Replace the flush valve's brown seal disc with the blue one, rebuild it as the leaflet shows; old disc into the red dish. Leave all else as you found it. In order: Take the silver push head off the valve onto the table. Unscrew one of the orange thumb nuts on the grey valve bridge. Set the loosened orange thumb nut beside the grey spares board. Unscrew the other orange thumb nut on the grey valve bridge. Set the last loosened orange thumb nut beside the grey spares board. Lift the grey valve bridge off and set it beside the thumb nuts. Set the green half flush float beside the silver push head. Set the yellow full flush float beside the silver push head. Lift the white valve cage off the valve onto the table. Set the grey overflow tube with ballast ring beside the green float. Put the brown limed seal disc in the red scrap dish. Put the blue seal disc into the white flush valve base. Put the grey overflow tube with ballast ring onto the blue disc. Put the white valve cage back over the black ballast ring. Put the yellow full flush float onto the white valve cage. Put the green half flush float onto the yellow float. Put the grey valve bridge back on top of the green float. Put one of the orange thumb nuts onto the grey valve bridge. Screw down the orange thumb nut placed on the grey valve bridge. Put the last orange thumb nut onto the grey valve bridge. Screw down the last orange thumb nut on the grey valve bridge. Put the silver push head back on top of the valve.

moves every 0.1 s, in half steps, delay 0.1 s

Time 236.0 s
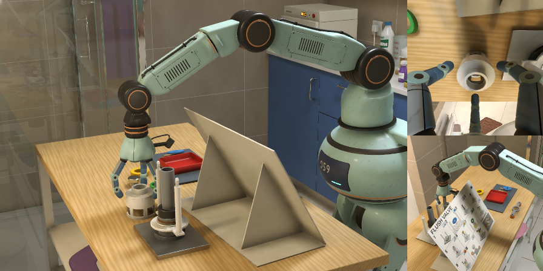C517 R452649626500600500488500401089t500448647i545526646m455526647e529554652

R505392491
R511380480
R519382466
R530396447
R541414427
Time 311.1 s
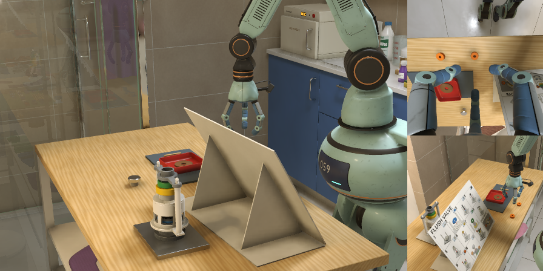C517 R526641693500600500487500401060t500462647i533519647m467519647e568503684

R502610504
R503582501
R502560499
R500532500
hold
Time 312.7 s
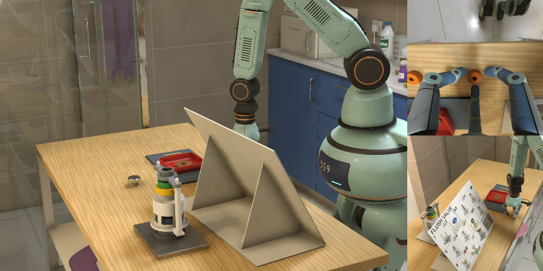C517 R526666693500600500487500401037t500474647i524514647m478513647e546519686

Rt500505500i496498500m505497500
Rt500505500i496498500m505497500
Rt500505500i496498500m505497500
Rt500505500i496497500m505497499
Rt500501500i499499500m502499499
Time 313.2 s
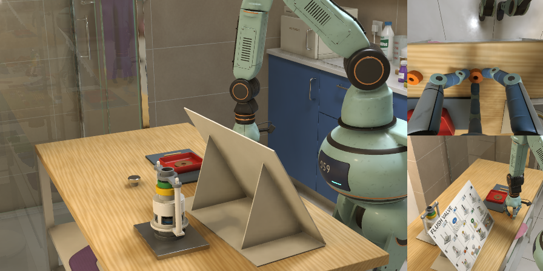C517 R526666693500600500487500401024t500481647i519511647m484510648e546519686

Rt500506497i493496496m508495495
Rt500510495i487493493m514491492
Rt500514493i483491491m518489490
hold
Ri485492492
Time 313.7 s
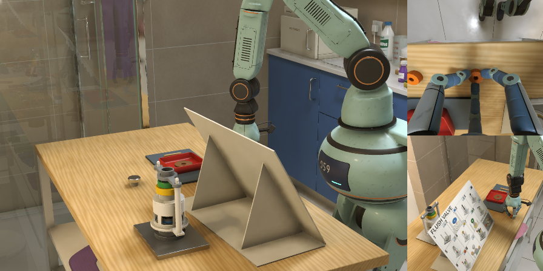C517 R526666693500600500487500401021t500482646i518510646m485509647e546519686

Rt500512494
R500496500500498500500
R500470500500484500500
R499438498500470500500
R498404496500462500500
R497382493499460498500
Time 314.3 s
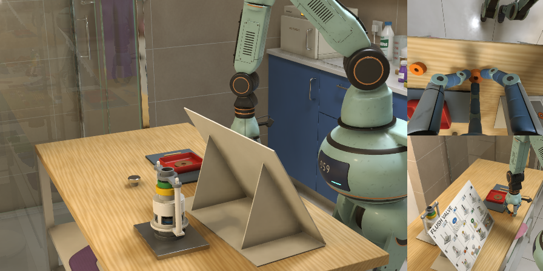C517 R526657693499600500502500400021t500482646i518510646m485509647e557510685

R491370478499460498500
R484370461500462500500
R477378443500462500500
R471390428499462498500
R464398413499460498500
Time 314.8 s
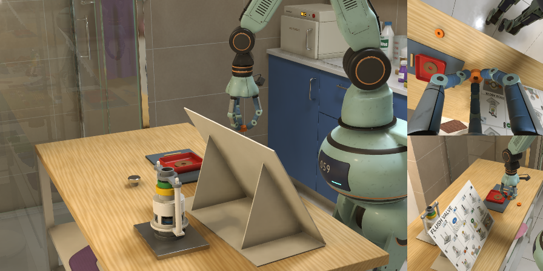C517 R522623683499600501537501407021t500482646i517510646m485509647e584497678

R461406404499460498500
R457418394499462498500
R456426388497462499500
R454436383497460499500
R453442379497460499500
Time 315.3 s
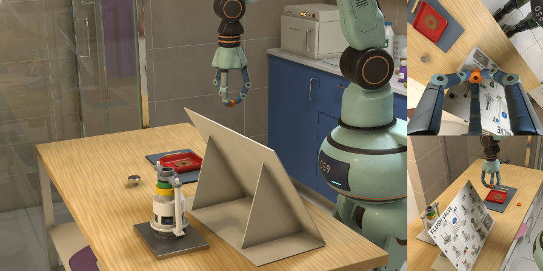C517 R512599656499600501568501427021t500482646i517510646m485509647e586496672

R452454377497462499500
R450464373497462499500
R449472370497460499500
R449480370497460499500
R449494370498462501500i485493492m517489490
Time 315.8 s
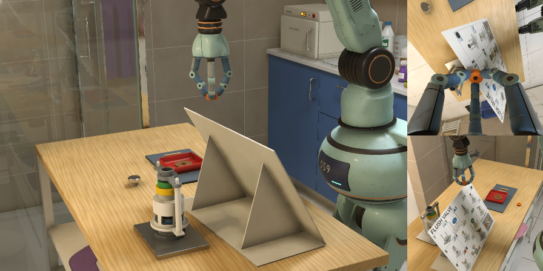C517 R498588622500600501590500457021t500482646i517510646m485509647e571505659

R449508370498462501500
R451524369498460501500
R451542375498460501500
R456566388498462501500
R463588405498462501500
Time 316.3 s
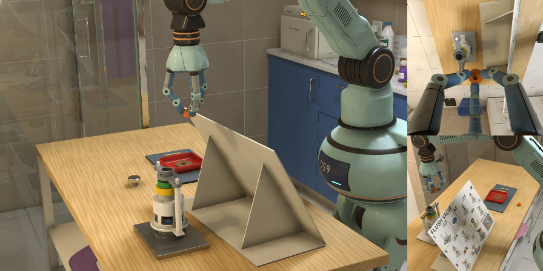C517 R485593589500600501600500492021t500482646i517510645m484508647e553528637

R473600429496462502500
R483602453496460502500
R491582478498462501500
R496562491498464501500
R499532498498478501500
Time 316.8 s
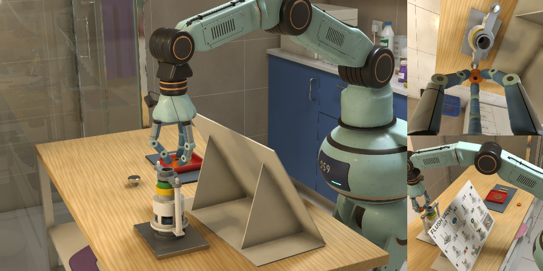C517 R479616575500600501596500528021t500482646i517510645m484508647e546544628

R500510500498492501500
hold
hold
R500504500
R501508502i486493493m518490490
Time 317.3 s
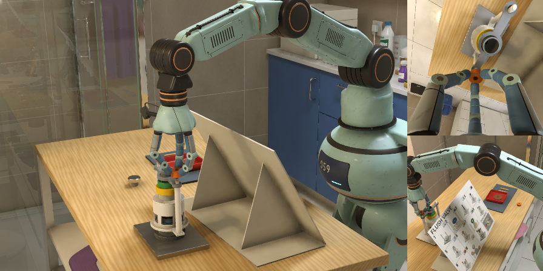C517 R479619575500600500594500534021t500482646i517510645m484508647e546544629

R499512503
R498514501
R500516500
R502512499500508500500
R500508500500548500500
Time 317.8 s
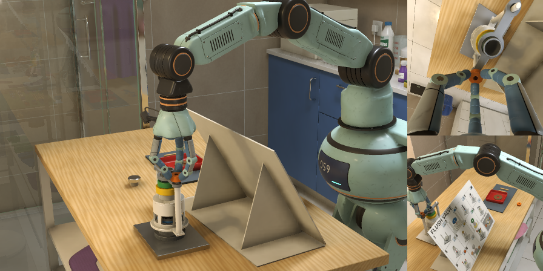C517 R479622575500600500594500534021t500482646i517510646m484509647e546544629

R498506501500592500500
R498506501502614499500
R498506501501616497500
R498506501500618500500
R498506501500618500500
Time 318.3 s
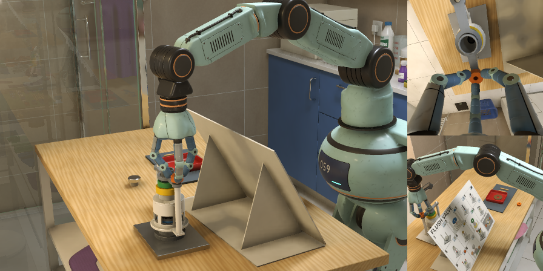C517 R479622575500600500586500448021t500483646i518510646m485510646e546545629

R500506500500616500500i484494493m516488490
R500506500500616500500
R500504500499618498500
R498504501499618498500
R498506501502616499500
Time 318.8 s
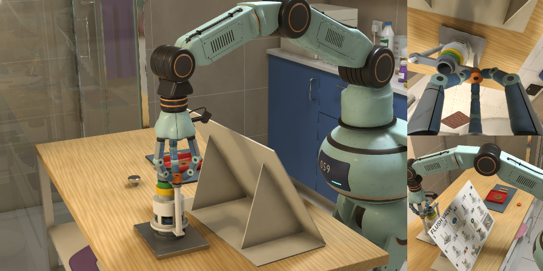C517 R479622576500600500494500400021t500483646i518510646m485509646e546544629

R500506500502616499500
R500504500500618500500
R500504500500616500500
R500506500500618500500
R500506500500616500500
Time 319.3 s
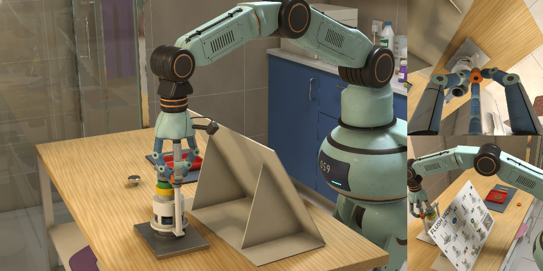C517 R480622576500600500409500459021t500482646i518510646m485509646e546544629

R500504500500618500500
R500504500500618500500
R500504500500618500500
R500504500500616500500
R499504498500618500500
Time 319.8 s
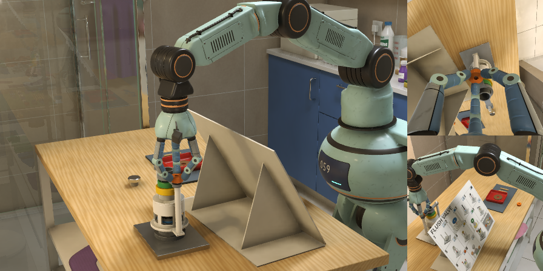C517 R480623575500600500415500553021t500482646i518510646m485509646e546544629

R499504498500618500500i483495493
R498504501500616500500
R498504501500618500500
R499504498502618499500
R500504500502608499500
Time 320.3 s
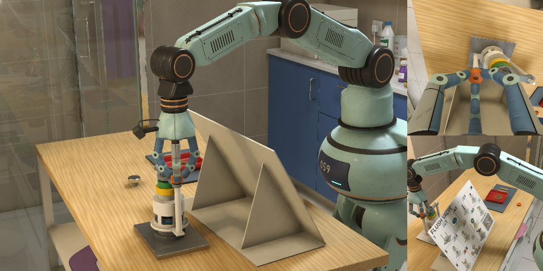C517 R480623575500600499519501598021t500482646i517510646m485509646e546545629

R500504500500568500500
R500504500500526500500
hold
hold
R500500500
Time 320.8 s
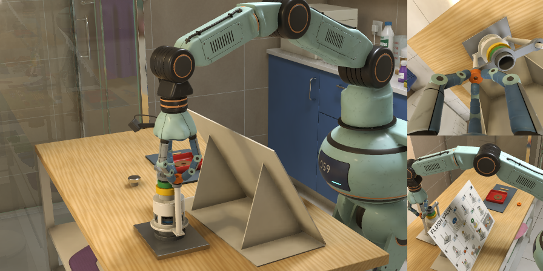C517 R479623575500600500557500582021t500482646i517511646m484509646e546544629

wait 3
R500504500500498500500t500510495i487495494m514490492
Rt500504498i494498498m506496497
R500504500500498500500t500499500i501500500m499500500
R500504500500488500500t500497500i502501500m498501500
R500504500500448500500t500496500i503502500m497502500
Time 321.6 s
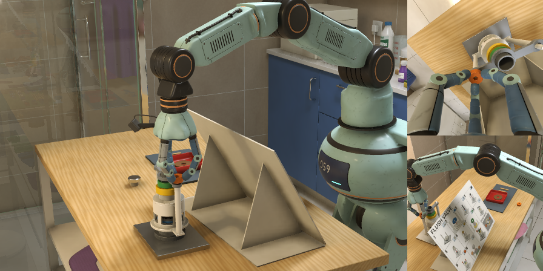C517 R479623575500600499556501583023t500481646i518511646m483509647e546544629

R500504500500406500500
R498500501500386500500i501501500m498502500
R498500501500382500500t500499500m498501500
R500500500500380500500
R500500500500382500500t500499501
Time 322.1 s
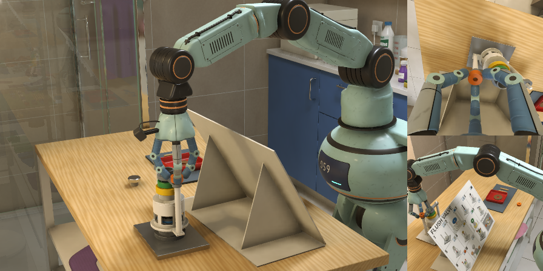C517 R479623575500600500467500594031t500477646i520513646m480512647e546545628

R500500500500382500500t500499501i501500501
R501502502500380500500
R500502500500380500500t500499500
R500500500500382500500
R500500500500380500500
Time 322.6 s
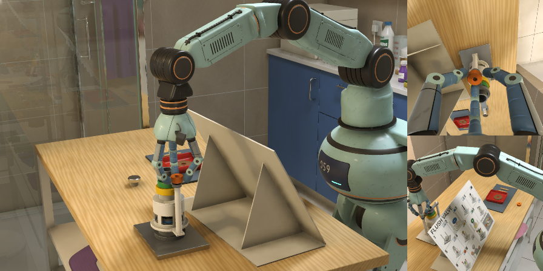C517 R479623575500600500401500512033t500476647i521513647m479512647e546545628

R500500500499382498500
R500500500499380498500
R500502500500380500500
R500500500500382500500
R500500500500380500500
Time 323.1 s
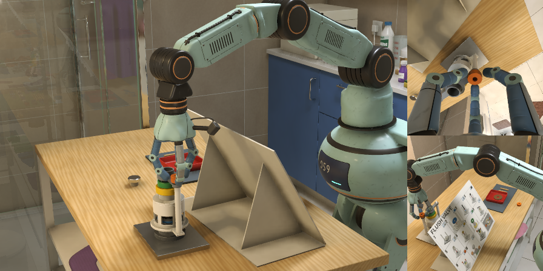C517 R479624575500600500446500416033t500475647i521513647m479512647e546545628

R500502500500382500500
R500502500500380500500
R500500500500380500500
R500500500500382500500
R500500500500380500500
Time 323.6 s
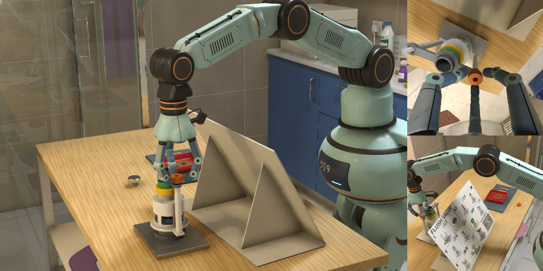C517 R479624575500600500542500409033t500475647i521513647m479512647e546545628

R500500500500388500500
R500500500500432500500
R500500500500476500500
hold
hold
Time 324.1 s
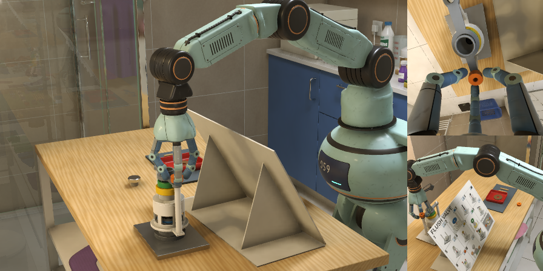C517 R479624575500600500593500463033t500475647i521513647m479512647e546545628

hold
hold
hold
R502500499
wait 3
Rt500505500i495497500m505498500
R500500500500502500500
Rt500505500i495497500m505498500
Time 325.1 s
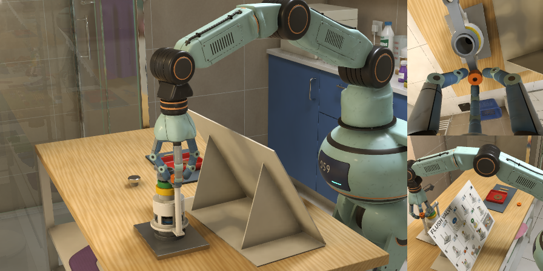C517 R479624575500600500593500462026t500479647i518511647m482511647e546545628

R500500500500504500500t500501500i495496500m505497500
Rt500503499i496497498m503498498
R500502500500512500500t500508496i490494494m509494495
R500502500500552500500t500513494i484491490m515491491
R500500500500594500500t500514494i483491490m516491491
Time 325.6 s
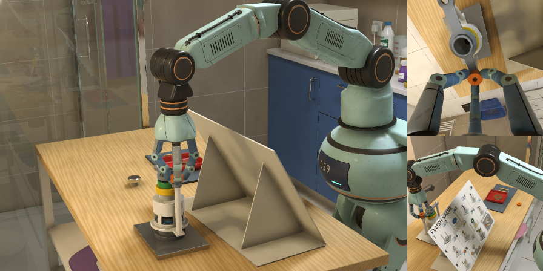C517 R479624575500600500588500453022t500480646i517509647m484509646e546545628

R500500500500614500500
R500500500500618500500
R500500500500618500500
R500500500500620500500
R500500500500618500500
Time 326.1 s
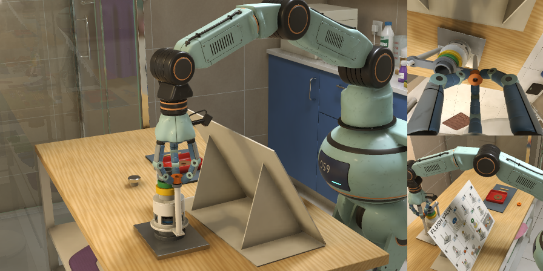C517 R479624575500600500490500400021t500481646i516509646m484509646e546545628

R500500500500620500500
R500500500500620500500
R499500498500620500500
R499500498500620500500
R499498498500620500500
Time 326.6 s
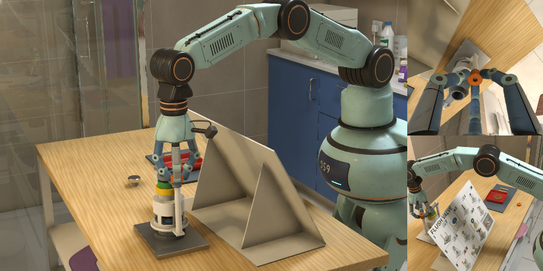C517 R479624575500600500406500465021t500481646i516509646m484509646e546545628

R499498498500618500500
R500500500500618500500
R500500500500620500500
R499498498501620502500
R499498498501618502500
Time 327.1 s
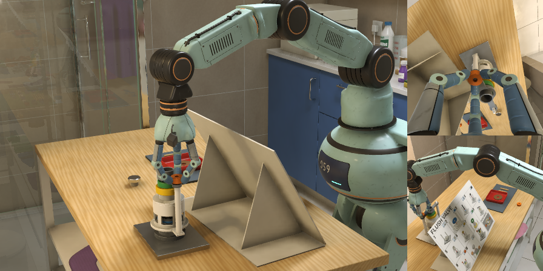C517 R479624575500600500428500569021t500481646i516509646m484509646e546545628

R500500500500618500500
R500500500500618500500
R500498500500620500500
R500498500500618500500
R498498501500612500500
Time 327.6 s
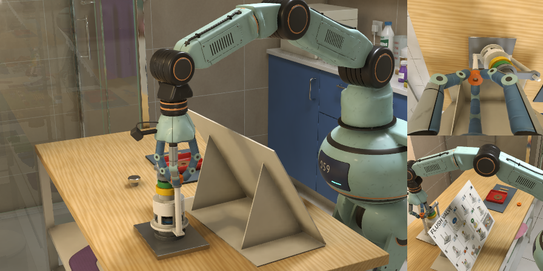C517 R479624575500600499531500595021t500481646i516509646m484509646e546545629

R500498500501568502500
R500498500501524502500
Ri483491491m515490491
hold
Rt500509496i487493494m512492494
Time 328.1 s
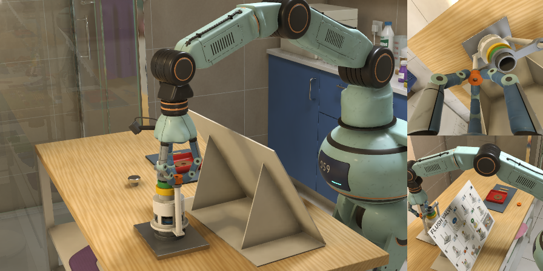C517 R479624575500600500558501581021t500481646i516510646m484509646e546544629

Rt500503499i496497498m504498498
R500498500500498500500t500499500i501500500m499501500
R500500500500496500500t500497500i503501500m498502500
R500500500500488500500t500496500i503502500m497502500
R500500500502448499500
R500500500502406499500i502501500
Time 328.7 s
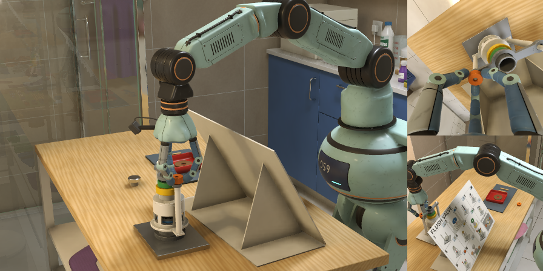C517 R479624575500600500550500587029t500477647i519512647m481511647e546545628

R500500500499386498500m499501500
R500500500499382498500m499500500
R500500500500382500500t500499500m499500500
R500500500498382501500
R500500500498382501500
